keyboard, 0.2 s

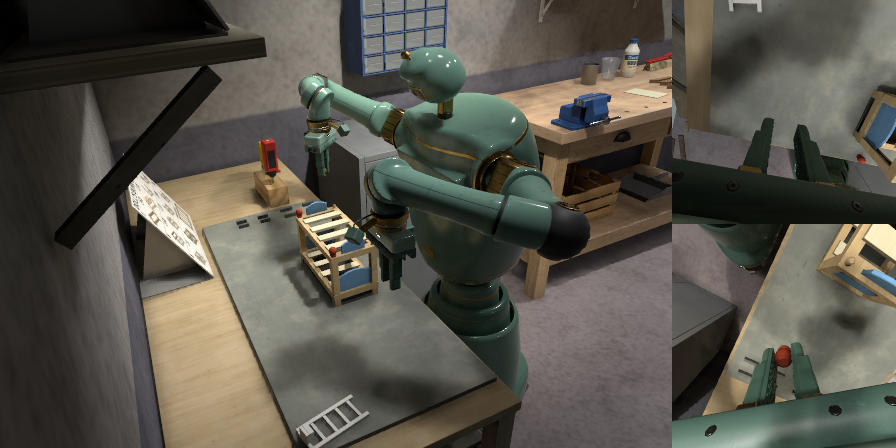R -73 543 1307, 0 100 1, -41 1 -91, 17. L 70 564 783, 0 100 -1, -41 1 91, 24. Base. Camera 763, -3 48 87, 100 7 0

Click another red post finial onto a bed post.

R> d12 f7 s51 q8 x17
